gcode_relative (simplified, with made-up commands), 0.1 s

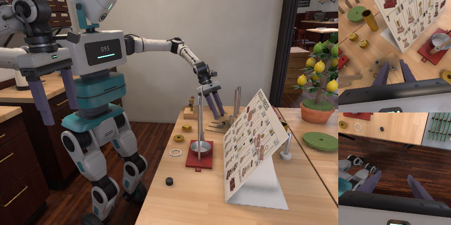R 401 -395 349, 0 0 -100, 37 -93 0, 96. L 594 302 100, 50 -16 -85, -30 -95 0, 39. Base. Camera 961 -671 571, -53 75 -41, 83 56 -6

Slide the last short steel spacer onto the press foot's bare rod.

T2 G91 G1 X5.1 Y16.4 Z-0.5 A-0.1 B0.1 C2.3 S39.3
